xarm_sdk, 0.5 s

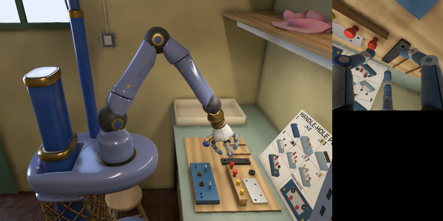R 542 32 100, 37 0 -93, 1 100 1, 59, tips 0 -37 146, 33 19 147, -32 19 147. Base. Camera 229 -823 744, 4 89 -45, 100 -5 -1
arm.set_servo_cartesian([541.6, 32.2, 99.5, 179.6, 22.0, 179.6])
arm.set_gripper_position(354)
arm.move_thumb(0.0, -37.3, 146.2)
arm.move_index(32.9, 18.8, 146.7)
arm.move_middle(-32.5, 18.9, 146.7)
base.move(0.0, 0.0, 0.0)

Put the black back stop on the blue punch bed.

arm.set_servo_cartesian([591.0, 75.7, 50.4, 179.6, 1.6, 177.3])
arm.set_gripper_position(352)
arm.move_thumb(0.0, -37.4, 146.2)
arm.move_index(33.1, 18.9, 146.7)
arm.move_middle(-32.5, 18.8, 146.5)
base.move(0.1, 0.1, 0.0)
